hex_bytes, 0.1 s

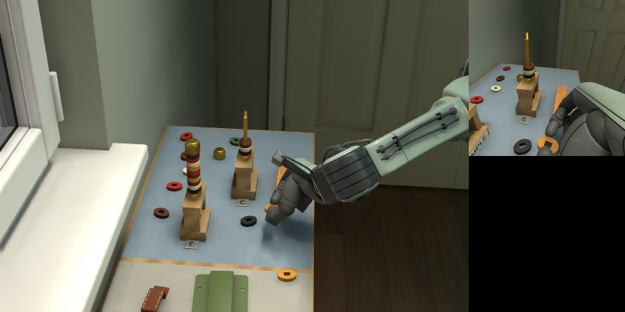R 67 770 1010, -52 84 12, 24 1 97, 8, tips 23 36 129, 24 73 131, 8 53 80, -13 49 71. Camera 813, 0 54 84, 100 0 0

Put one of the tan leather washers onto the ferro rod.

92D81B7BD8B4852726FFF800800800800800800800800800800800800
